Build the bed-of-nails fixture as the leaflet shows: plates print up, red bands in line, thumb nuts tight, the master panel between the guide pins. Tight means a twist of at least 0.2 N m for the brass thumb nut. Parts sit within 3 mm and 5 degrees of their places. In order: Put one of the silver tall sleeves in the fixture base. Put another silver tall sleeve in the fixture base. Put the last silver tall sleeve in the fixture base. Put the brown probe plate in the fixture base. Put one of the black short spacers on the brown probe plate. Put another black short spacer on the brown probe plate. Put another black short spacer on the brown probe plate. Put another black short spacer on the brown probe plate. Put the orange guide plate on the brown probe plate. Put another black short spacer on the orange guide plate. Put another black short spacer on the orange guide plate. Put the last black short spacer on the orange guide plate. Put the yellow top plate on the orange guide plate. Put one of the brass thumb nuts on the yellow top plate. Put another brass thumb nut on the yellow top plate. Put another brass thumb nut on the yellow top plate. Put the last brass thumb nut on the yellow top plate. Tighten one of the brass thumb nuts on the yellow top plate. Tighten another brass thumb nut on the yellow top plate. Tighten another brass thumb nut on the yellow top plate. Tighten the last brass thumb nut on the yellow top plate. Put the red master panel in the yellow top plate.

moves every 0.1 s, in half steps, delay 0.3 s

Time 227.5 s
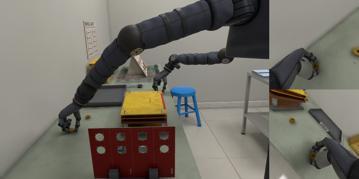C517 R537608595500600500402500478020t515528625i524562625m506564626r490540566l478539559e632552572 L425608469500600500600500495019t515472624i524439626m506437625r490460566l478461560e498512424

R493468450500498500500t501513497i499495498m500494498 L553462492500488500500t501484495r500500497l500500498
R488466424500496500500t499497502i500498501m501498502r500500502l500500501 L580462488500482500500r500500497l500500498
R488464409500494500500t499494504i501500502r500500503 L595460486502478499500
R490466404500494500500t499496503i501499502m500498502 L601460486502474499500r500500497l500499498
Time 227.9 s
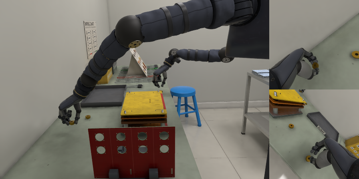C517 R537598593500600500402500478007t516537622i523558624m506559624r490540565l479539558e634551574 L428598468500600500600500496016t516469624i524438626m506437625r490460562l479460557e498505418

R488470405500494500500t500502501i500496500m500495500l500500501 L601464486499470498500e511480465
R486472405499492498500t500506500i500494500m500494500 L602466487499470498500r500499498l500499498
R486472405497492499500t500506500m500495500 L602468487499470498500
R487470403498492501500t500503499i500498499m500498499 L601468486499470498500
